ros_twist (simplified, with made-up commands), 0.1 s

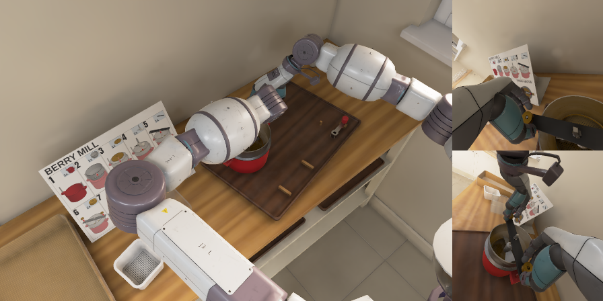R 824 -3 186, 0 0 -100, 17 98 0, 21, tips 21 37 153, 34 76 154, 9 80 154. L 721 179 180, 0 0 -100, -34 -94 0, 34, tips 22 -31 153, 34 -85 155, 9 -85 154. Base. Camera 65 381 1146, 54 -17 -82, -32 -95 -2

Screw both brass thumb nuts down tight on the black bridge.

right_twist: {linear: {x: -0.004, y: -0.005, z: -0.016}, angular: {x: 0.00, y: 0.00, z: 0.00}}
right_gripper: {position: 0.006}
right_thumb: {thumb_x: 0.000, thumb_y: 0.000, thumb_z: 0.000}
right_index: {index_x: 0.000, index_y: 0.000, index_z: 0.000}
right_middle: {middle_x: 0.000, middle_y: 0.000, middle_z: 0.000}
left_twist: {linear: {x: 0.000, y: 0.000, z: 0.000}, angular: {x: 0.00, y: 0.00, z: 0.00}}
left_gripper: {position: 0.034}
left_thumb: {thumb_x: 0.000, thumb_y: 0.000, thumb_z: 0.000}
left_index: {index_x: 0.000, index_y: 0.000, index_z: 0.000}
left_middle: {middle_x: 0.000, middle_y: 0.000, middle_z: 0.000}
cmd_vel: {linear: {x: 0.000, y: 0.000}, angular: {z: 0.00}}
